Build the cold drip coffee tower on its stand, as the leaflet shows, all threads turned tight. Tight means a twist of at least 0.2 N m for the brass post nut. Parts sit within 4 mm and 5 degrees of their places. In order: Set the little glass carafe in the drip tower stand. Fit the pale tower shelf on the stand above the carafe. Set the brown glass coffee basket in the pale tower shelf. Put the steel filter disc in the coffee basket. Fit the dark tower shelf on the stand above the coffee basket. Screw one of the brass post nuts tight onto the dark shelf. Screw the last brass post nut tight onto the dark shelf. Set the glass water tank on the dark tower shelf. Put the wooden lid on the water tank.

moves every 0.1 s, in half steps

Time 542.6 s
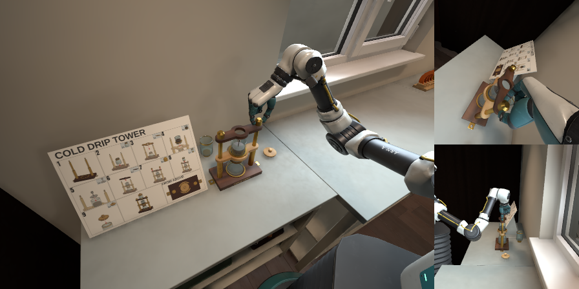C544 R538604388500600500406500465015t515526624i516566625m506545565r490541558l478541553e612609373

Rt488502500i512498500
Rt486506500i513494500m500500502r500500502l500500501
Rt491508500i509493500l500500501
Rt499509500i501492499l500500501
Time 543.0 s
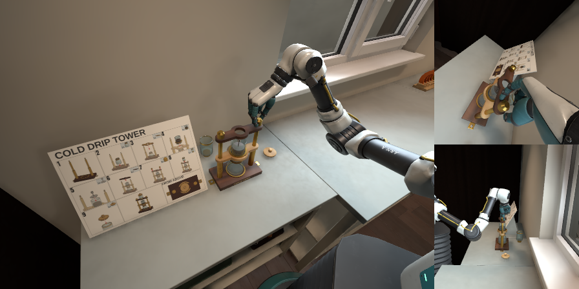C544 R538604388500600500406500465008t500530624i530562626m506545568r490541561l478541555e612609373

Rt507511499i495489497m500500501r500500501
Rt510512498i493487496
Rt511507500i495491498l501500501
Rt511507499m500500501
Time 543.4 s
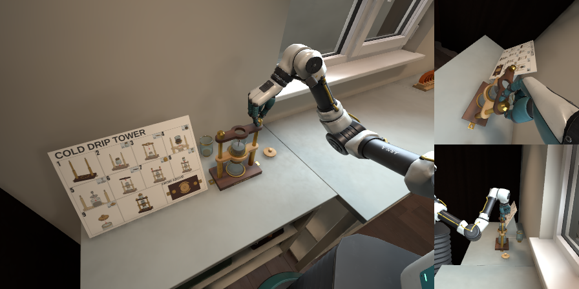C544 R538604388500600500406500465001t502535624i528558625m506545569r490541562l478541555e612609373

Rt511507499i495491497r500500501
Rt511508498i494491496
Rt511509497i493491495
Rt512510497i494491496
